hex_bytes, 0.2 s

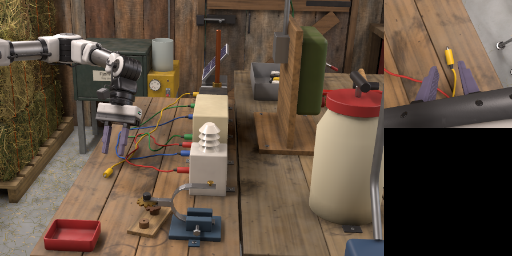R -201 544 1281, -13 86 -49, -96 0 26, 34. Camera 605, 0 35 94, 100 -1 0

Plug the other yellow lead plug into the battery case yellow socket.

7EC80A8AF800800800AFD
